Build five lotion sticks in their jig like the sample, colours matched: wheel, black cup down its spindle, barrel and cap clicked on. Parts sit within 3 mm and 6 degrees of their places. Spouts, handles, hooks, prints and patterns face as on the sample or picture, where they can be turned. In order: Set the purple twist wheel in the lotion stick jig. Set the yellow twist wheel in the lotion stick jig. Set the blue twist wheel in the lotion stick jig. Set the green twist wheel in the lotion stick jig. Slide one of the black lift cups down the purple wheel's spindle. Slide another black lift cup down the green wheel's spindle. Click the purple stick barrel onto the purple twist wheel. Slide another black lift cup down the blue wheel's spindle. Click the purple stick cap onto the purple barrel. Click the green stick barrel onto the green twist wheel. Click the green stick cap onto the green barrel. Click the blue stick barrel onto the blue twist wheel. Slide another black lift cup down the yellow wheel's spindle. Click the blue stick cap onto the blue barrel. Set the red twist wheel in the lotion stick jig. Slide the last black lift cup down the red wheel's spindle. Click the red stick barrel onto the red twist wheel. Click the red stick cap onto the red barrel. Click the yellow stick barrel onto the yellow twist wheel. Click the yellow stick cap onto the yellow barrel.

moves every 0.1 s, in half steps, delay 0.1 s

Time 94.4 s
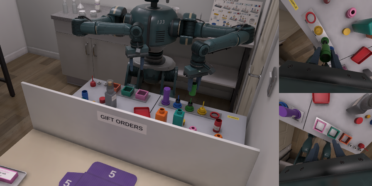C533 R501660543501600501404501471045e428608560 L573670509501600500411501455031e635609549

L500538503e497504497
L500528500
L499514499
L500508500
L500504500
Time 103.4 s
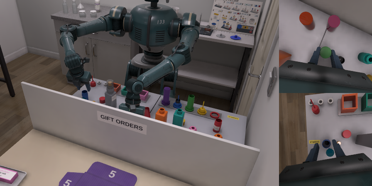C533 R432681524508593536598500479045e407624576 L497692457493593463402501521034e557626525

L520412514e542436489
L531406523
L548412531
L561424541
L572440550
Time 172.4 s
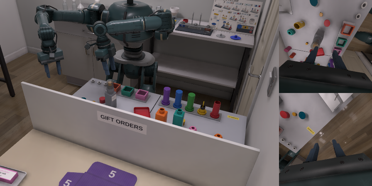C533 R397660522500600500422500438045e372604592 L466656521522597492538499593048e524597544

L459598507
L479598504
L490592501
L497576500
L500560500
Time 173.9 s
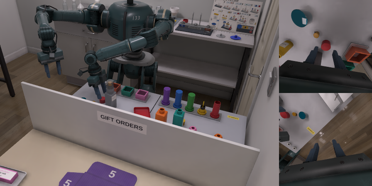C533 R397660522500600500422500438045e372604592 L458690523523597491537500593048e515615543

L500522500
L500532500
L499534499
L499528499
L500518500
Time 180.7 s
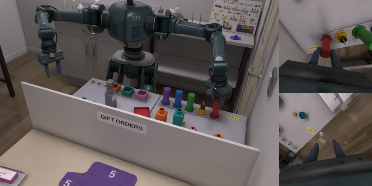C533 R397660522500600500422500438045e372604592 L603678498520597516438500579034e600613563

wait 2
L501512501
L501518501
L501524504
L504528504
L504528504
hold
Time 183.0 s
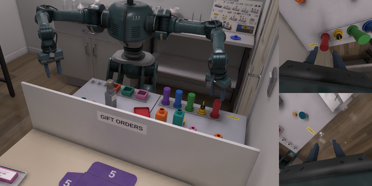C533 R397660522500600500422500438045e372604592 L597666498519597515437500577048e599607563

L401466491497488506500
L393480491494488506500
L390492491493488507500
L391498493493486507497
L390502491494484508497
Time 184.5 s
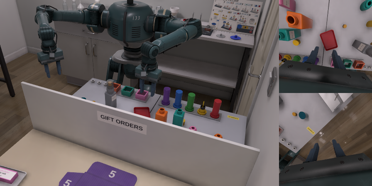C533 R397660521500600500422500438045e372604592 L510663490499600497411501545045e564601543

L391504490490484504500
L391504490490484504500
L391504490490484504500
L394508490490484504500
L394512490490486504500
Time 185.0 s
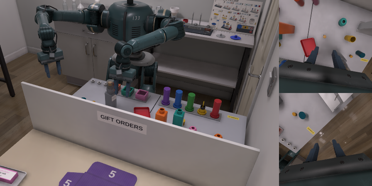C533 R397660522500600500422500438045e372604592 L481664487497599487405501531045e542603540

L394518490490488504500
L398526491492488503500
L411536493493490501500
L429544494493492501500
L453548496
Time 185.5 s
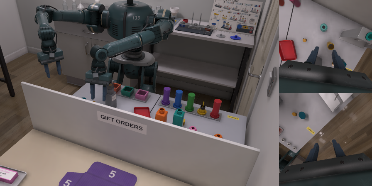C533 R397660522500600500422500438045e372604592 L456672485497598480402501521045e516611543

L475544497
L489536497
L496526499
L499516499
L500508500
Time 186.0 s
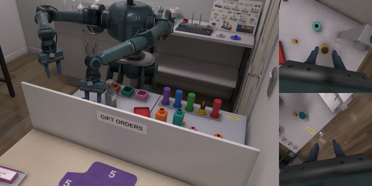C533 R397660522500600500422500438045e372604592 L453681484497598479402501521045e510617545

L500504500
hold
hold
hold
L501510501
L501520501
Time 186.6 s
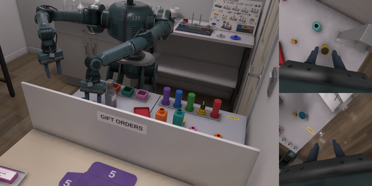C533 R397660522500600500422500438045e372604592 L453682485497598479402501521045e511618544

L501530501
L500536500
L500538500
L500534500
L501524499
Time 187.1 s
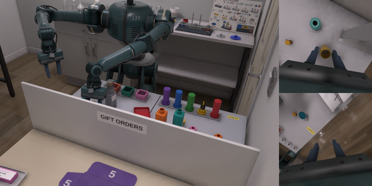C533 R397660522500600500422500438045e372604592 L453691485497598479402501521045e510623545

L500516500
hold
hold
L501500499500498500476
hold
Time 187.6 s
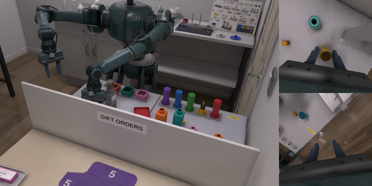C533 R397660522500600500422500438045e372604592 L453693485497598479402501520040e509624545

hold
hold
hold
hold
L500486500
L501470501
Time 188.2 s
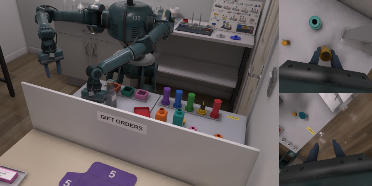C533 R397660521500600500422500438045e372604592 L453692485497598479402501520031e510624545

L510444501500502500500
L520424503500506500500
L542414506500512500500e568430480
L564420510501522501500e589426479
L585434511503532500500e612440485
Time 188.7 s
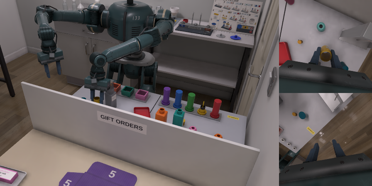C533 R397660522500600500422500438045e372604592 L459675486495598479404501526031e519613542

L598450513501540499500
L605466514501544499500
L607476514501548499500
L610482514503550500500
L610486514501552501500
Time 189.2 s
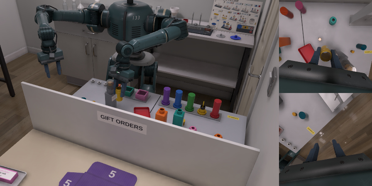C533 R397660522500600500422500438045e372604592 L489664490487598484424501565031e557602541

L610488517500554500500
L610488517501554499500
L610486517501556499500
L610488517501556499500
L612486516500556500500e571508543
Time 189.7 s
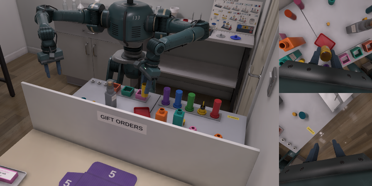C533 R397660522500600500422500438045e372604592 L518660495481598493465500594031e583605550

L612486516500556500500
L609486516500556500500
L610486517501554499500
L612488516501554499500
L612488516500554500500
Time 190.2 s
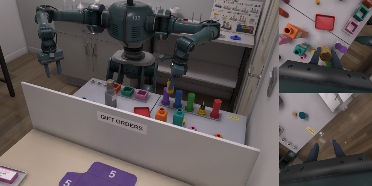C533 R397660522500600500422500438045e372604592 L548657499480598504515499599031e597609561

L612492516499552499500
L612498516500548497500e525502528
L609514516501546499500
L605530514500542500500
L586552513500532500500
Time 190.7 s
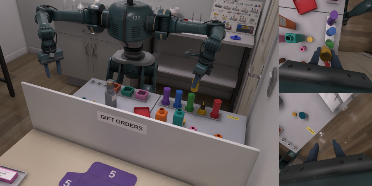C533 R397660522500600500422500438045e372604592 L578659504483598512555499583031e605612569

L562564509499522499500
L535566504500512497500
L518558501
L506544500
L503530500
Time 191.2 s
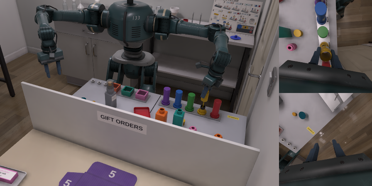C533 R397660522500600500422500438045e372604592 L587674505485598514564498577031e607616571

L500516500
L500510500
hold
hold
hold
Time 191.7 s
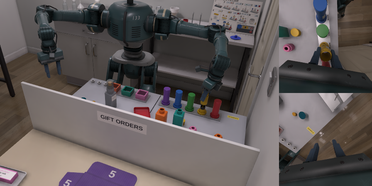C533 R397660522500600500422500438045e372604592 L587677505485598514564499577031e607617571

L499508499499502501500
L499518496
L500520497500502500500
L499518499
L500518500
L500520500
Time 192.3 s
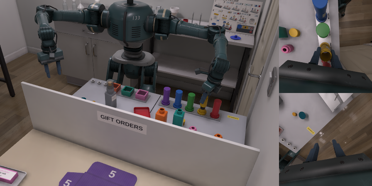C533 R397660522500600500422500438045e372604592 L587681505485598514565499576031e606618570

L500520500
L500520500
L500516500
L500512500
hold
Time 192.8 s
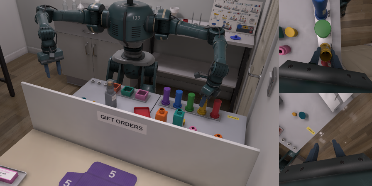C533 R397660522500600500422500438045e372604592 L587686505485598514565499576031e606620570

L500504500
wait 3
L499512501
L500518503
L501524504
L501528504
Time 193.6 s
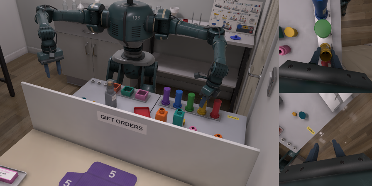C533 R397660522500600500422500438045e372604592 L587686505485598513565500576031e606620570

hold
hold
R501500496 L500518503
L501512501
L501510501
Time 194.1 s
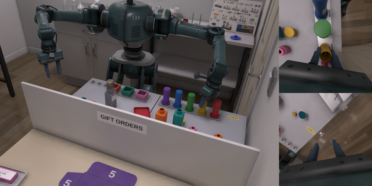C533 R397660522500600500422500438045e372604592 L587686505485598513565500576031e606620570

hold
hold
L500506500500500500514e497492497
L500502500
hold
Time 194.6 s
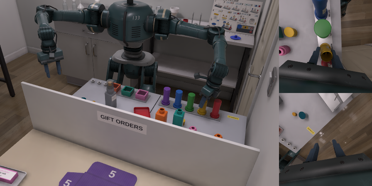C533 R397660521500600500422500438045e372604592 L587686505485598514565499576045e606619570

L500496500
L500486500
L500472500
L499450499
L494430497501496501500
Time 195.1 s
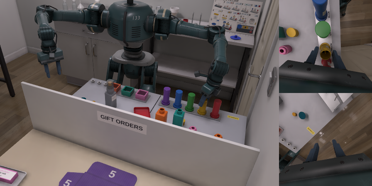C533 R397660521500600500422500438045e372604592 L587680504485598513565500576045e606617570

L480428486503478500500
L466440474501460499503
L456464467500446500500
L452486466500436500500
L453502465500434500500
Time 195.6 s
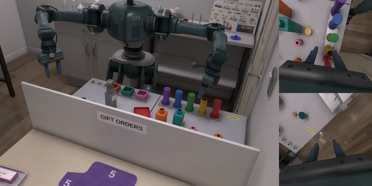C533 R397660521500600500422500438045e372604592 L578668498481598507531499595048e603614567

L456510467500434500500
L458514469500432500500e490494490
L459518467500432500500
L456526465499434501500
L456536465500434500500
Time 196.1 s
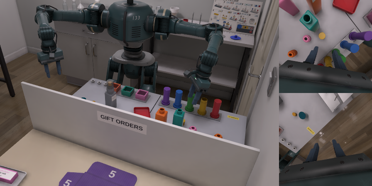C533 R397660521500600500422500438045e372604592 L566672489481598495470499595048e600614563

L460548469500442500500
L466558474499454499500
L477558483499470499500
L487550490499486501500
L496538496
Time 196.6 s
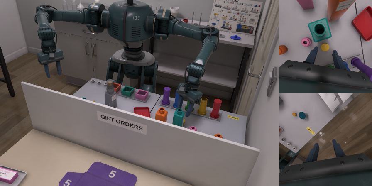C533 R397660521500600500422500438045e372604592 L559686483484598488438500579048e595617557

L499526499500498500500
L500516500
L500510500
hold
L500500500
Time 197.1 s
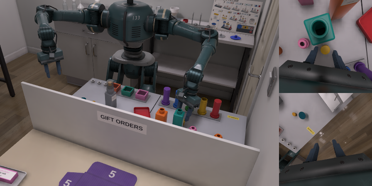C533 R397660521500600500422500438045e372604592 L559690483485598488438500578048e594619557

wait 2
L500510500
L499522501
L500532503
L501536501e496508496
L500528500e496506493
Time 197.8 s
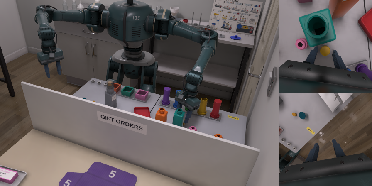C533 R397660521500600500422500438045e372604592 L559695483485598488438500578048e594621556

L500518500e497504497
L500510500e500504500
hold
hold
L500498500500502500475
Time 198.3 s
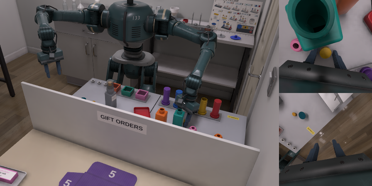C533 R397660521500600500422500438045e372604592 L559699483485598487438500578048e593621556

hold
hold
hold
hold
hold
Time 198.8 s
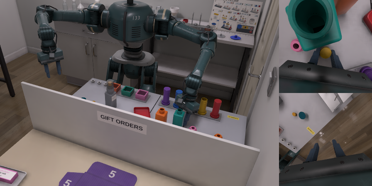C533 R397660521500600500422500438045e372604592 L559698483484598488439500579034e593621556

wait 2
L500490500
L501478501
L506456503
L511436509
L524422518500504500500
L540420528500506500500
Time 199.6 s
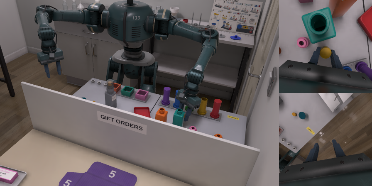C533 R397660521500600500422500438045e372604592 L560688484484598487439500579034e597617560

L552426538501510501500
L562434545501512501500
L568444548501512499500
L569454550501512499500
L564468547500512500500
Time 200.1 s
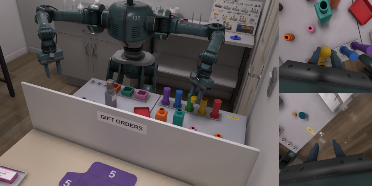C533 R397660521500600500422500438045e372604592 L576670495483598489447500585034e609615574

L558484541500510500500
L541506530501508499500
L525522517
L510528507
L503522503
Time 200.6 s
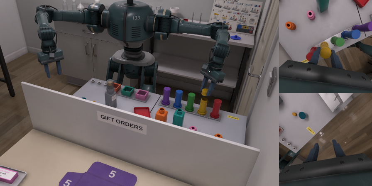C533 R397660521500600500422500438045e372604592 L587669504483598491453500588034e613617582

L500514500
L500508500
hold
L500502500
hold
